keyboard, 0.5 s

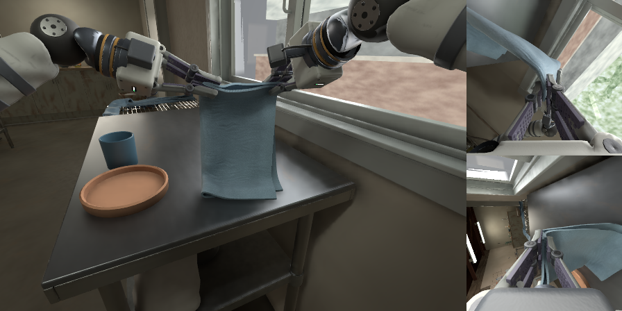R 87 66 472, -32 47 82, 17 88 -44, 5. L -46 62 427, 92 33 24, 13 -79 60, 5. Head 21 25. Camera 285, 0 43 90, 100 0 0

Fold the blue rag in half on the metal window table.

R> d19 r39 s44 k7 l3 x5 L> d18 r39 s43 k17 q3 l10 x5
